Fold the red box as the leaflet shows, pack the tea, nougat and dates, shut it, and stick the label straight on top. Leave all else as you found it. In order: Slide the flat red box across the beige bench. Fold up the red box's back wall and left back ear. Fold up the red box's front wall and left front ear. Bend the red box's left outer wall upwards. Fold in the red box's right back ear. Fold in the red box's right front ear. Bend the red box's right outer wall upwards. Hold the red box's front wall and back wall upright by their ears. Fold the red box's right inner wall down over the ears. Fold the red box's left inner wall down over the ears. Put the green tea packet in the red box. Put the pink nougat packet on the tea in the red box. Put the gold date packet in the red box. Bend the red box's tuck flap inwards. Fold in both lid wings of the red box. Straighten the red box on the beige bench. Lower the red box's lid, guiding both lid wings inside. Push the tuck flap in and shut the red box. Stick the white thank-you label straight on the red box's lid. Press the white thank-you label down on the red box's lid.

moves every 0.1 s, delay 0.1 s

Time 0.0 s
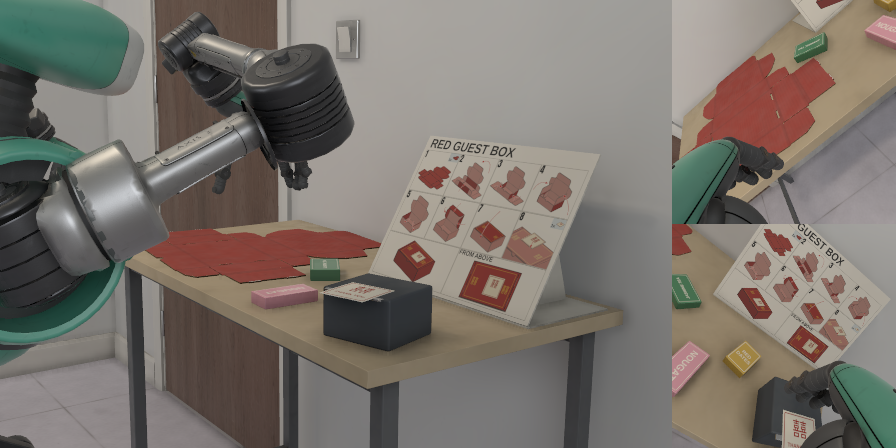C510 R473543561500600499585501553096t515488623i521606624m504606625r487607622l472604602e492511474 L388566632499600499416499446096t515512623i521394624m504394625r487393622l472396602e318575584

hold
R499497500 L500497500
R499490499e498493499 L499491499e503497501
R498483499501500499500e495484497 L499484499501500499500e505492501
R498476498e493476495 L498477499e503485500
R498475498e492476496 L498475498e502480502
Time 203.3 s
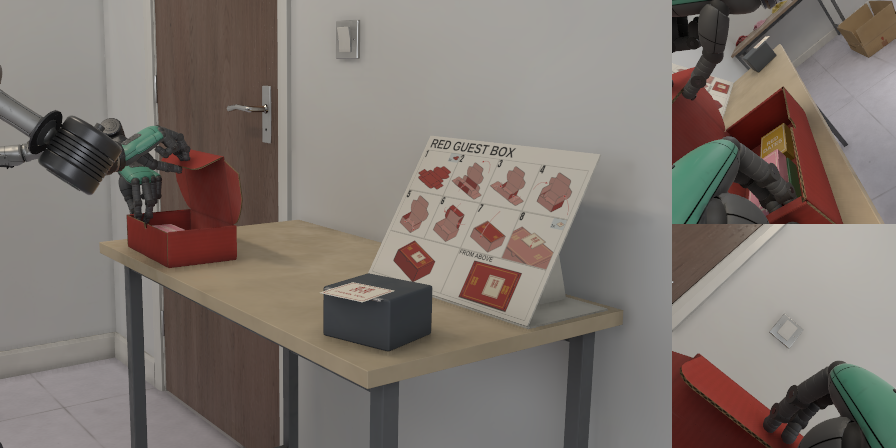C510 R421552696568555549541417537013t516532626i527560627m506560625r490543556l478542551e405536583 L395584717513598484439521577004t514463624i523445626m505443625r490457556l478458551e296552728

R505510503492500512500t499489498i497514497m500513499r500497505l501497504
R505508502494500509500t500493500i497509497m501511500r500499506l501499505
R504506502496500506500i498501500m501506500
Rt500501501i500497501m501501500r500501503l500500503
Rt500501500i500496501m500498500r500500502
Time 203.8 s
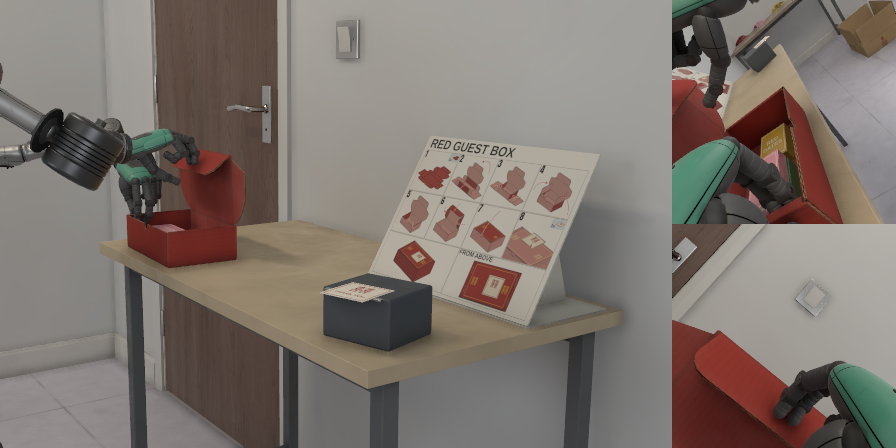C510 R422556697557572541555430546038t515523624i523574624m506578624r490540563l479539557e406534583 L395584717513598484439521577004t514463624i523445626m505443625r490457556l478458551e296552728

Ri500496501m500496501r500500502l500500502
Rm500496501
Ri500496500m500496500r500500501l501500501
Ri500496500m500496500
R501498501m500496500e503496501 Lt502486495i499508497m501507497
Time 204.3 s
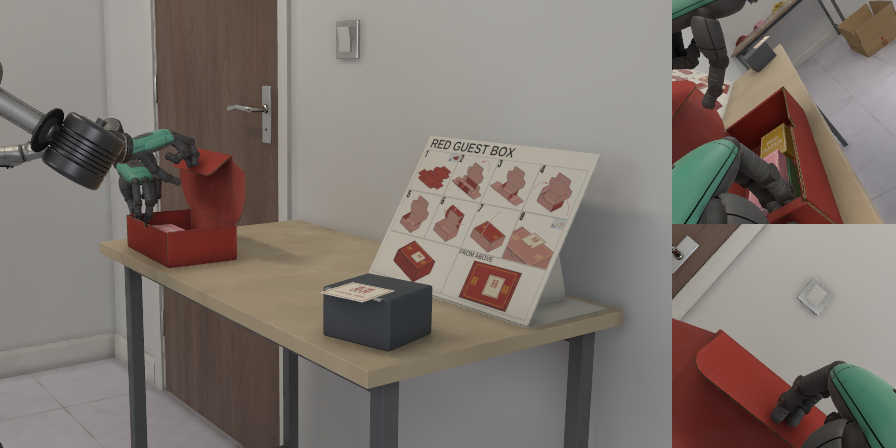C510 R422556697556572541555430546034t515524624i523570626m507575625r490540566l478539560e406534583 L395584717513598484439521577004t514463624i523445626m505443625r490457556l478458551e296552728

R502488501i501498499m500497500e505492502 Lt500499500i500501500m500501500
R504475497m500498500e506488497 L500499501t500501500i500499500m500499500
R508464489e507484488 L500496501t500501500i499499500m499499500
R514466481502500505500m500499500e506481476 L500489500t500502499i499498499m499498499
R522481476507498514500i499501500m500499500e502482463 L500477499t500502499i500498499m500498499
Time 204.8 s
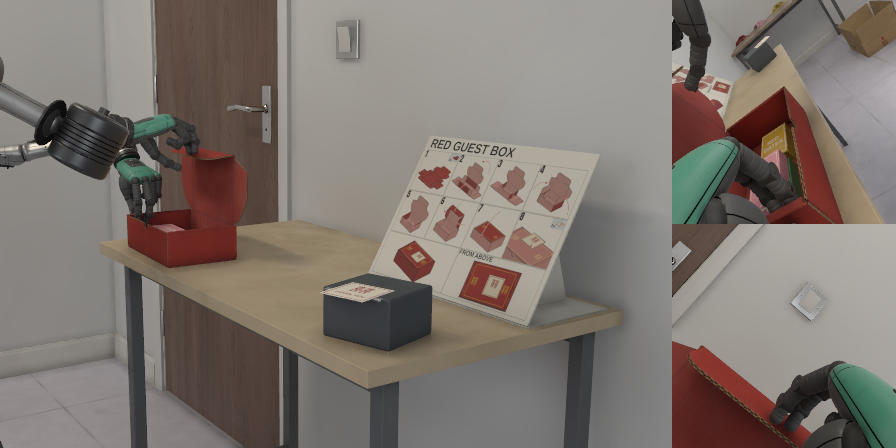C510 R425545694556572541556431546031t515524624i524568625m506571625r490540566l479539560e409528579 L395584718513598484439521577009t514466624i523443626m505441626r490457556l478458551e296552729

R527494473511497522500 L501471504496496501500t500508500i500490500m500492500r500501502l500501501
R528500472513497525500i500502500 L502475514489487503500t501510500i501488500m501490500r500502506l501502505
R528499473513497525500 L503480523483480505500t501508501m501493500r500501504l500501503
R528500473512496525500 L502483527481477505500r500503504l501502503
R527501473512496525500 L502483527481477505500m501499500r500502504l501502503
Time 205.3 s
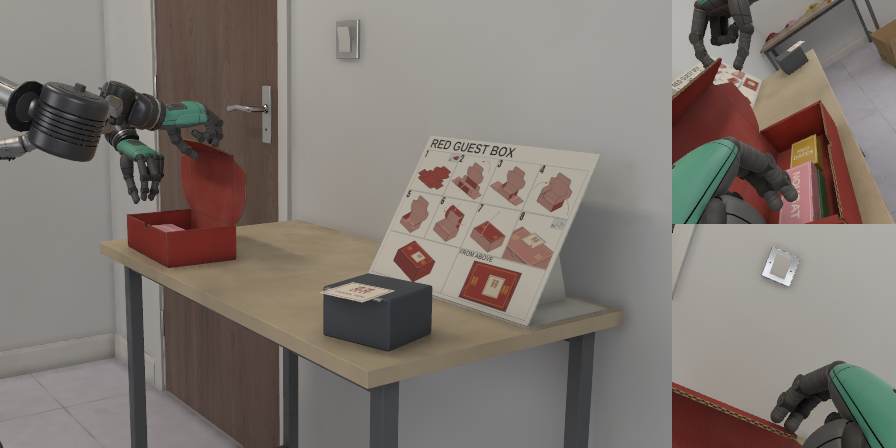C510 R438542681522578558578450538031t515524624i524570625m506570625r490540566l479539560e406519556 L396571724513594470424529558030t515476624i523431625m505431625r490459560l478460555e295550731

R527502473513497526500 L502483526481477505500
R526503475512497524500 L502483524482479505500
R523505480511497521500e497481488 L502485521484481505500r500500502l500500501
R520507484509497519500e500482494 L501487518486483504500
R518509487508498517500 L501489517488485503500r500499501l500499501
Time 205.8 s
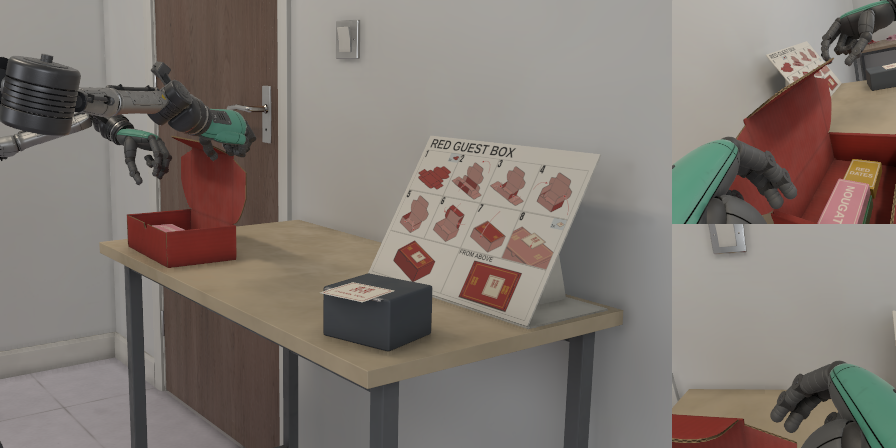C510 R450544669486566574591480536031t515524624i524570625m506570625r490540566l479539560e403509547 L397562735522582448407533513031t515477625i523430625m506430625r490461565l479462558e291551731

R516510490507499515500 L501490515489487503500r500499501
R515511492507499514500 L501491513490488503500l500499501
R514509493506498512500 L501490514490487503500
R508505496504498508500 L501487517487484504500
R502502498502499503500 L501485521483480504500
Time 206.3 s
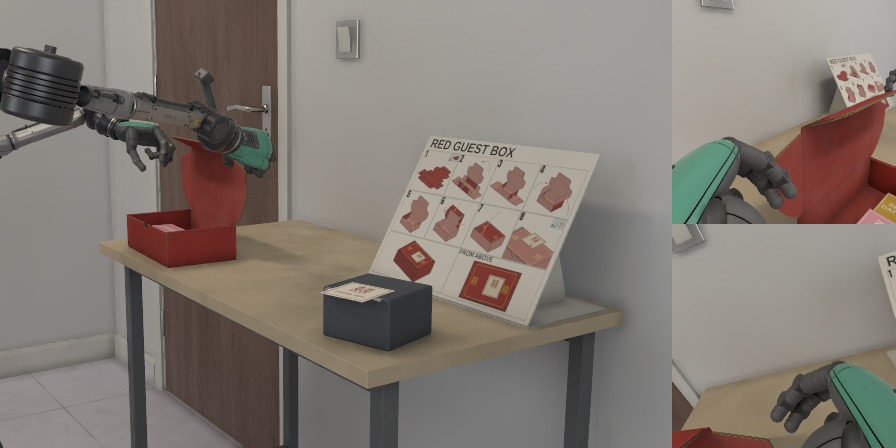C510 R458548664469551580593499536031t515524624i524570625m506570625r490540566l479539560e403511548 L398556743532572438405528483031t515477625i523430625m506430625r490460566l478461559e288551731

R499500500 L503485519481478505500
L506487514481477505500
L514492504481477505500
L519497495482478505500
L515499493488486503500
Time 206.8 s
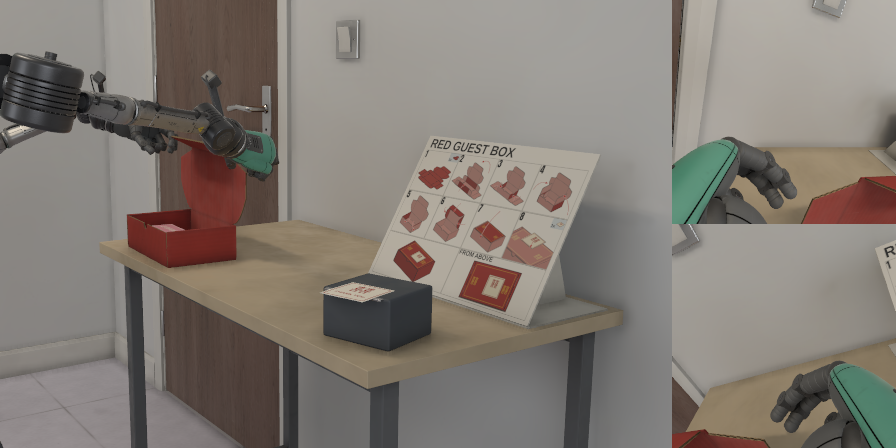C510 R458548664468550580593500537031t515524624i524570625m506570625r490540566l479539560e403511548 L403549750553554435420506440031t515477625i523430625m506430625r490460566l478461559e286553729

hold
L501500499499499500500
hold
hold
R500506511t500502500i500499500m500498500 L509506494t500497500i500502500m500502500
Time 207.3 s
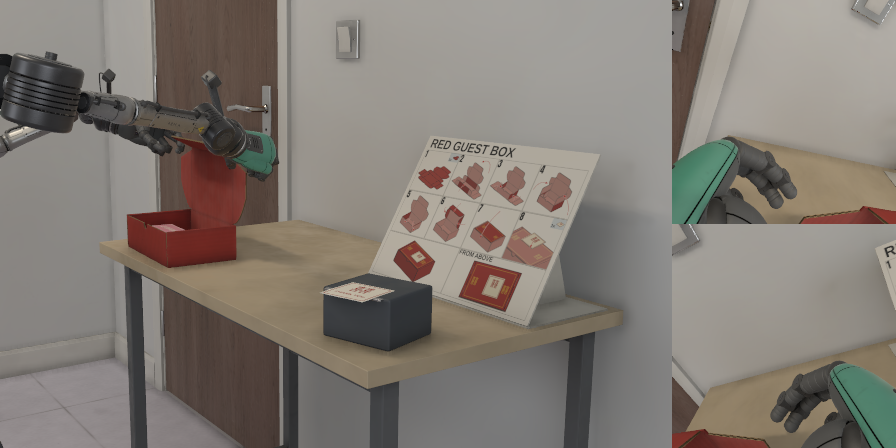C510 R458548665468550580593500537031t515524624i524570625m506570625r490540566l479539560e403511548 L406549748558550436426500433031t515477625i523430625m506430625r490460566l478461559e287554728

R500512522t500505500i500496500m500495500 L518511489t500494500i500505500m500504500
R498513525m500495500 L519513487m500504500
R496511519t500504500i500496500m500495500 L515511488t500495500i500505500m500504500
R494508514t500504500i500496500m500495500 L509508489t500495500i500505500m500504500
R495506510t500504500m500495500 L506505491t500496500i500505500m500504500
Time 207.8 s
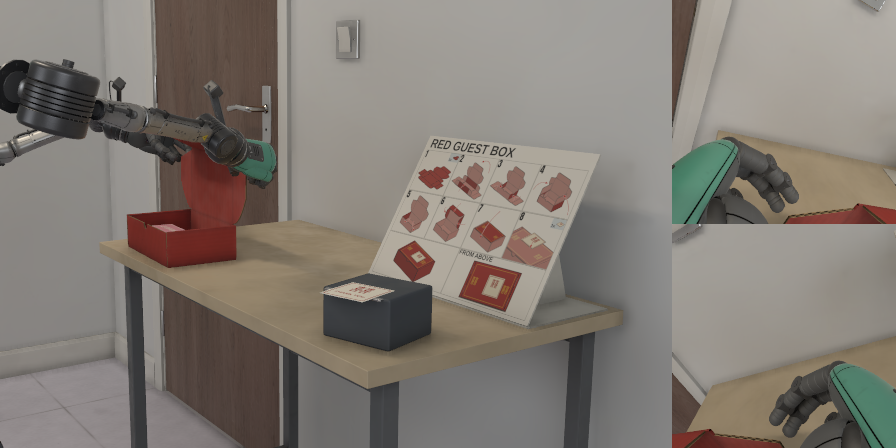C510 R457553673468550580593500537022t515529624i524566625m506565625r490540566l479539560e406514555 L413554744558550436426500433021t515471625i523435625m506434625r490460566l478461559e292555726

R497503506t500504500i500496500m500495500 L504503494t500495500i500505500m500504500
R499502504t500504500i500496500m500495500 L503503496t500495500i500505500m500504500
Rt500504500i500496500m500495500 Lt500495500i500505500m500504500
R499501500500501500500t500504500i500496500m500495500 L500501499t500495500i500505500m500504500
R497501498500504500500t500504500i500496500m500495500e500496497 L498500497500497500500t500495500i500505500m500504500
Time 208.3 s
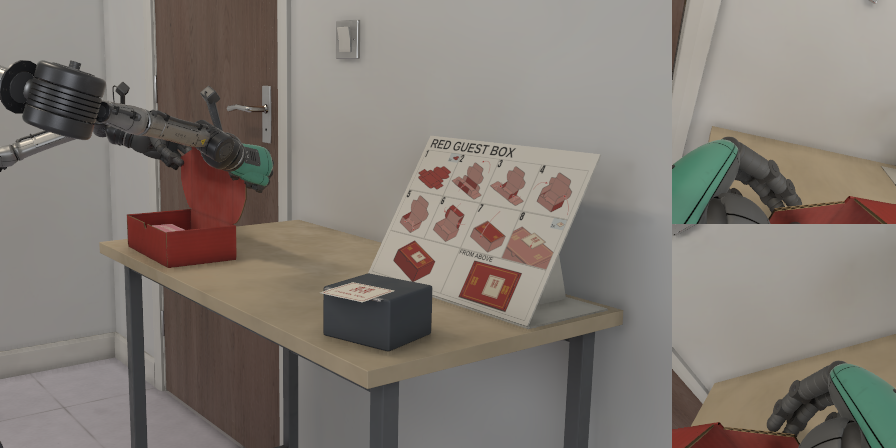C510 R456555677468550581593500537007t515535624i524559625m506556625r490540566l479539560e407514557 L416557741558550436426500433005t515462625i523444626m506441625r490460566l478461559e293556724

R494500497500506500500t500504500i499496500m500495500e498497494 L495499495500494500500t500495500i500505500m500505500
R490500497500506501500t500501500i499496500m500500499e494505491 L493499494500492500500t500499499i500501499m500505500
R488500497500508501500t500499500i500496500 L492499492500491500500t500494498i499504499m500502499
R487500497500511500500i500496500 L491500489500489500500t502486495i499506497m500504497r500500497l501500498
R487500496500514500500t500505499i500500499m499497499 L491500488500488500500t503480493i498508497m499507496
